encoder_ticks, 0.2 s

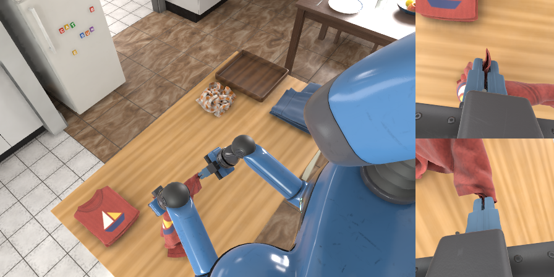R joints -9 -8 126 17 -85 -73, 466 -91 261, 47 36 -81, 88 -17 44, 2. L joints -21 2 119 -11 -94 15, 506 93 264, 48 1 -88, -5 -100 -4, 8. Torso joints 844. Base. Camera 78 299 1213, 40 -44 -80, -76 -65 -2
1947,1959,3480,2237,1076,1222,2,1804,2075,3399,1927,976,2216,8,844,0,0,2048

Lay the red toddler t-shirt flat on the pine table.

1967,1955,3534,2212,1070,1212,4,1767,2071,3449,1885,971,2232,4,844,0,0,2048
